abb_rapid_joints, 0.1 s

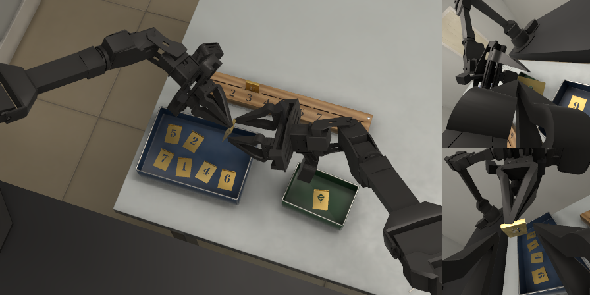R joints 36 27 99 -86 -61 -102, 375 -22 172, -17 96 -24, 93 7 -37, 48. L joints 36 36 77 78 74 10, 383 -1 189, -41 -87 -29, -36 44 -82, 0. Camera -56 -220 1297, 32 18 -93, 33 -94 -7
T_ROB_R: MoveAbsJ [36.0,27.3,99.2,-85.8,-61.0,-102.4], vmax, fine, tool0;
T_ROB_R: g_MoveTo 47.6;
T_ROB_L: MoveAbsJ [36.0,36.2,77.2,78.5,73.7,10.5], vmax, fine, tool0;
T_ROB_L: g_MoveTo 0.0;

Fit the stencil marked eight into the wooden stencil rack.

T_ROB_R: MoveAbsJ [36.7,27.7,98.1,-85.7,-60.3,-101.7], vmax, fine, tool0;
